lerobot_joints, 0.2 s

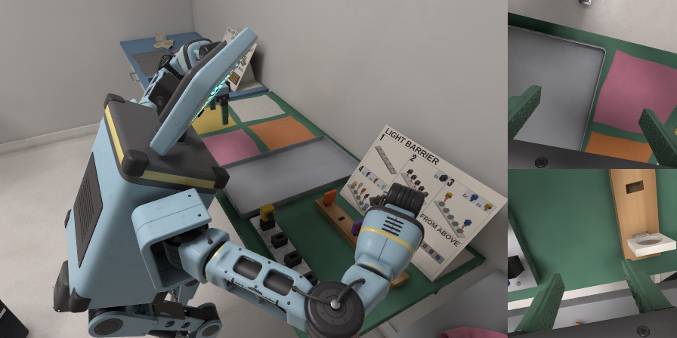R joints 122 64 -82 93 -89 100 -60, 523 -417 125, -2 0 -100, 100 -1 -2, 66. L joints 144 55 -72 126 -56 110 -101, 346 236 284, 1 0 -100, 1 100 0, 110. Torso joints 346. Base. Camera 4 -721 830, 35 70 -62, 89 -45 0
{"right_j1.pos": 122.1, "right_j2.pos": 63.8, "right_j3.pos": -81.5, "right_j4.pos": 92.7, "right_j5.pos": -88.7, "right_j6.pos": 100.3, "right_j7.pos": -60.5, "right_grip.pos": 60, "left_j1.pos": 144.3, "left_j2.pos": 55.3, "left_j3.pos": -71.8, "left_j4.pos": 126.0, "left_j5.pos": -56.1, "left_j6.pos": 110.1, "left_j7.pos": -101.3, "left_grip.pos": 100, "t1.pos": 345.6, "forward.pos": 0.0, "left.pos": 0.0, "turn_left.pos": 0.0}

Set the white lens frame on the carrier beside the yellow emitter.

{"right_j1.pos": 121.7, "right_j2.pos": 58.2, "right_j3.pos": -81.5, "right_j4.pos": 83.8, "right_j5.pos": -90.6, "right_j6.pos": 99.7, "right_j7.pos": -63.9, "right_grip.pos": 60, "left_j1.pos": 144.3, "left_j2.pos": 55.3, "left_j3.pos": -71.8, "left_j4.pos": 126.0, "left_j5.pos": -56.1, "left_j6.pos": 110.1, "left_j7.pos": -101.3, "left_grip.pos": 100, "t1.pos": 345.6, "forward.pos": 0.0, "left.pos": 0.1, "turn_left.pos": 0.0}
